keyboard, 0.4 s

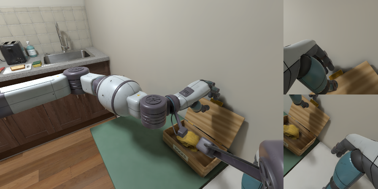R 219 346 145, 0 100 0, 75 0 66, 119, tips 21 -14 152, 30 130 154, 6 130 155. L 251 314 456, 69 61 40, -52 80 -31, 28, tips 21 -34 153, 30 -82 154, 6 -82 155. Camera 1352, -2 51 86, 100 3 0

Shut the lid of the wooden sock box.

L> d7 w5 q2 l1
